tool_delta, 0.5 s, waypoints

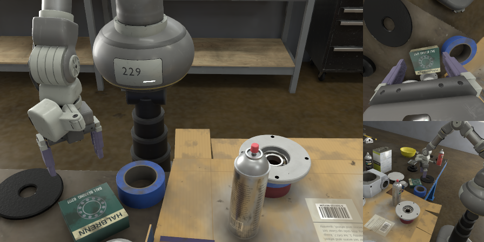R -229 502 573, -1 100 0, 84 1 55, 94. Camera 1436, 0 57 82, 100 0 0

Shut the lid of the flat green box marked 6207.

done
